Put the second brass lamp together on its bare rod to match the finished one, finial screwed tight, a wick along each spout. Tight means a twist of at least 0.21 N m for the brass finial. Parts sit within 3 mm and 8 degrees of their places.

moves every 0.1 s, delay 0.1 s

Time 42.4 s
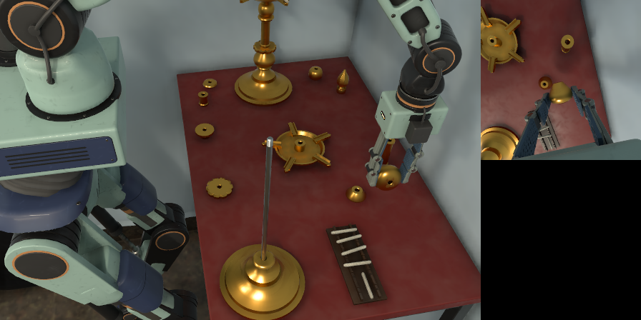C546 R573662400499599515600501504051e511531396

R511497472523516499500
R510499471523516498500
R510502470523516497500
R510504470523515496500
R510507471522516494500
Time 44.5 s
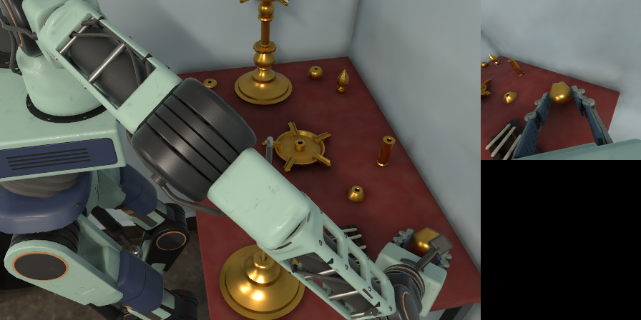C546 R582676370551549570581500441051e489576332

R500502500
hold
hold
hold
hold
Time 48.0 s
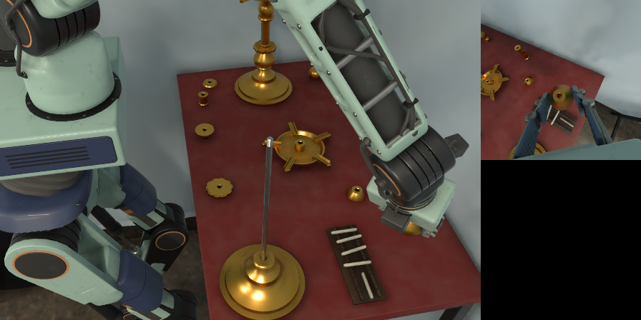C546 R565644366532587539578499438051e487519359

R469454495500501501500
R468454495501502501500
R466455495501502501500
R466456494501502501500
R466457494501502500500
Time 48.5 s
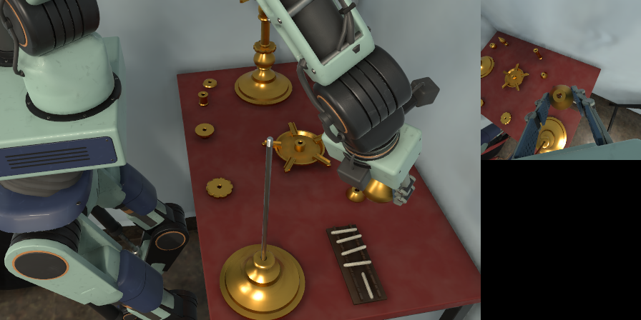C546 R546618363533587537575500434051e468501369

R465457494500503500500
R465458495500504501500
R465457495501504501500
R465458494501504500500
R463459493501505500500
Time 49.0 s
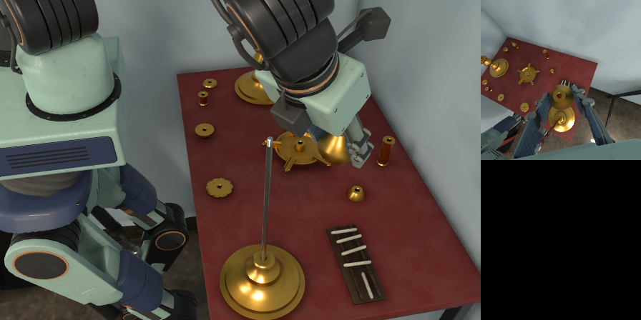C546 R526595360536587534570499428051e448489386

R461463494501505500500
R461470494501505500500
R469482495501504501500
R480491496501503501500
R488496497
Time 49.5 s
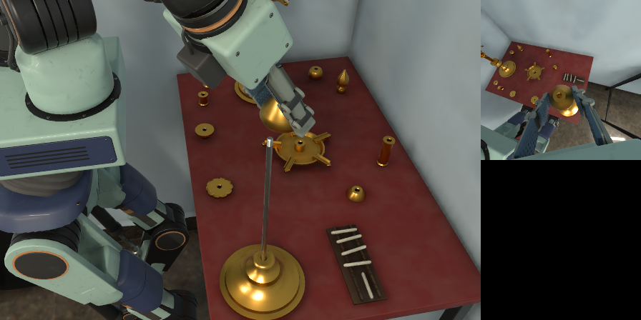C546 R511585358539587532564500423051e437487399

R494498498
R497498499
R499499499
hold
hold
R500510500
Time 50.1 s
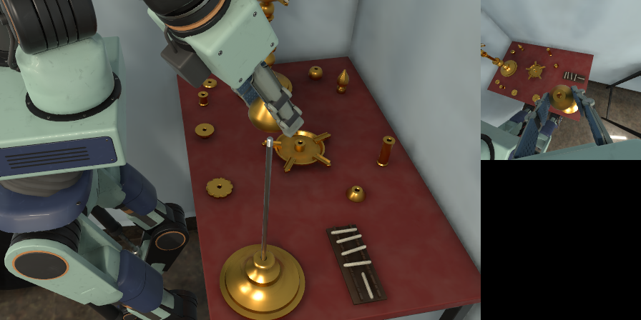C546 R509584357538587532564500423051e436487400

R499521499
R499526499
R500527500
R500538500
R500549499
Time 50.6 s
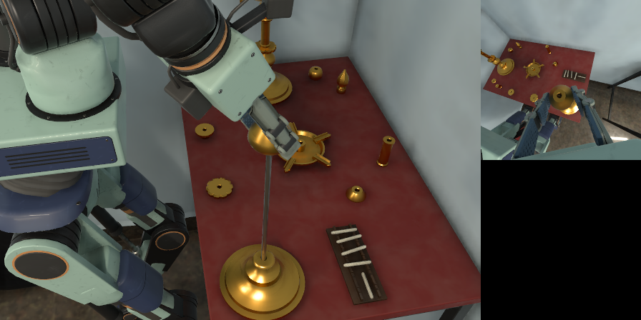C546 R509597357539586533564500423051e441487392

R500553499
R500554499
R500552499499501500500
R499553499
R499553499
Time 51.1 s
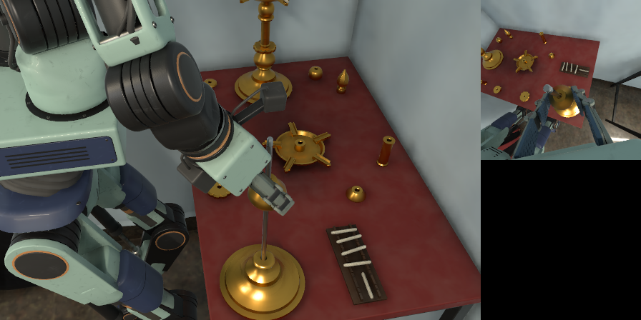C546 R509630357539586532564500423051e453495371

R500552499
R500550499
R499546499
R499535499
R500523499500500500521
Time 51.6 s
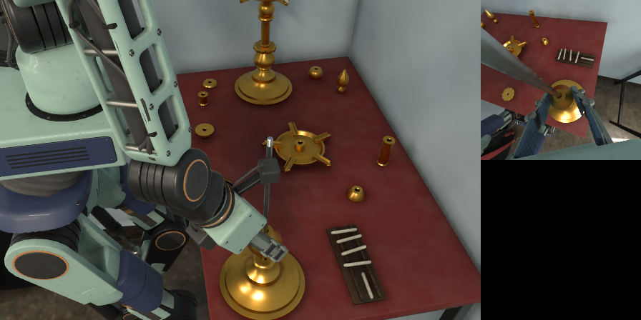C546 R509654357539586532564500423051e461511348

R500510499
hold
hold
hold
hold
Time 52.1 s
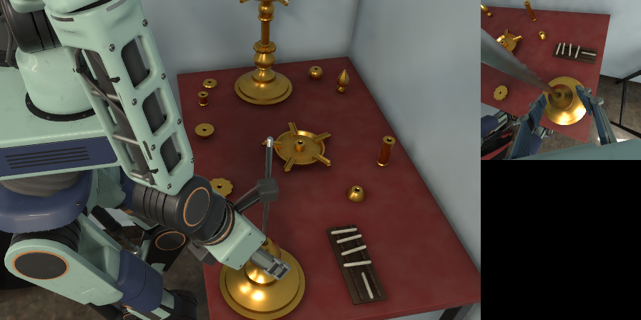C546 R509658357539586532564500423072e461513346

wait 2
R488490489499496501500
R476480477499491501500
R470473474499486501500
R467469479500482501508
R466464496502479499500
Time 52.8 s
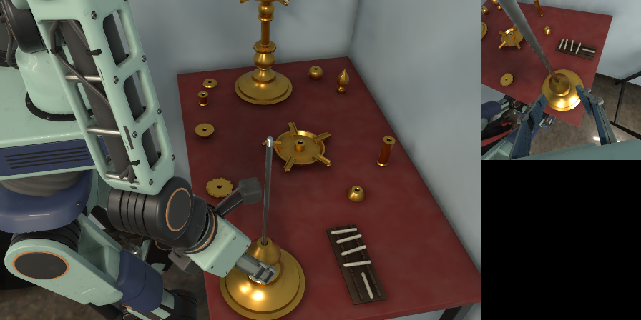C546 R499649348533587536575499434072e458506353

R468462514505478498500
R474465530506478498500
R480470540506477499500
R486477548505476499500
R491484552504475500500
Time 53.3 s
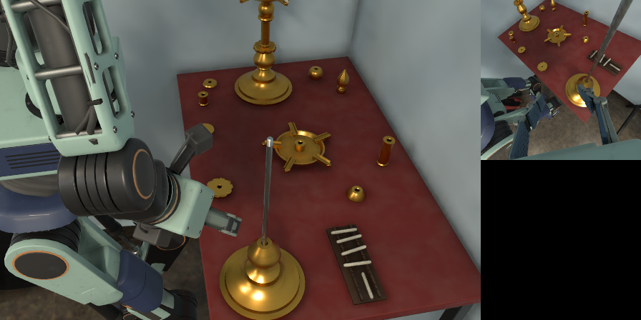C546 R485631361518583553595499469080e452497366

R496491554503475500500
R499497554502476500500
R502504555501476500500
R504510552500477501500
R507516550499477500500
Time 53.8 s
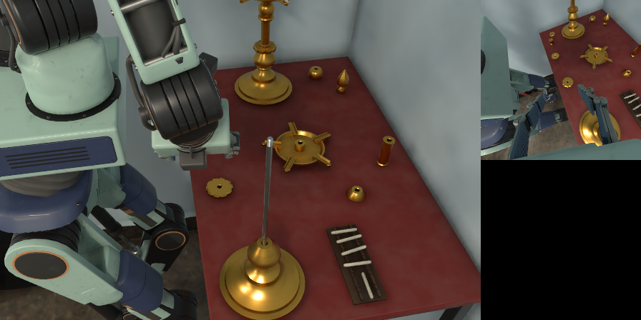C546 R485630393489582556598500519080e459495375

R508523547498477499500
R510532539498478499500
R511541530498479498500
R510547517498482497500
R508551506497486497500
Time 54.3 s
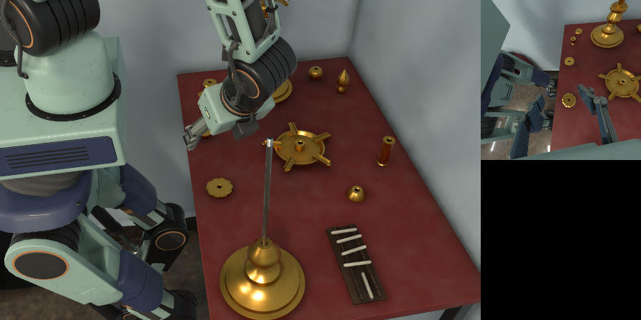C546 R490649412469584544583500556080e483507374

R507552497497488497500e541542488
R505547493498490498500e532540485
R502537495499492498500e523533488
R500525497499494498500e515521496
R500513499e508510500
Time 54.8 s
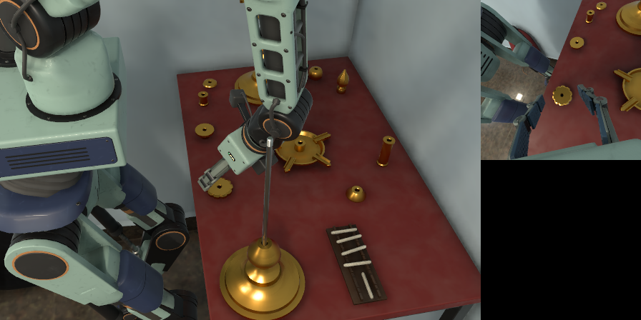C546 R492670410464586537572500570080e500527368

Re502501501
hold
hold
R496506503
R493513505
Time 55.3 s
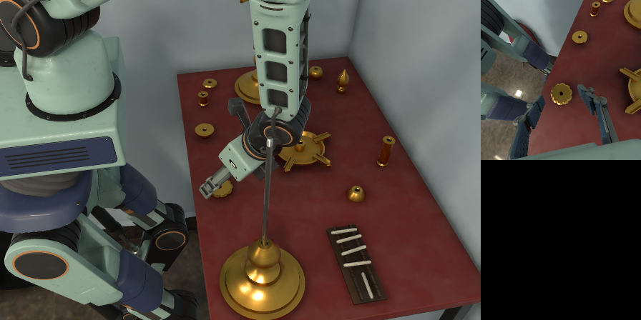C546 R492673410465586536571500571080e501528368

R494514504
R498511501
R500506500
hold
hold
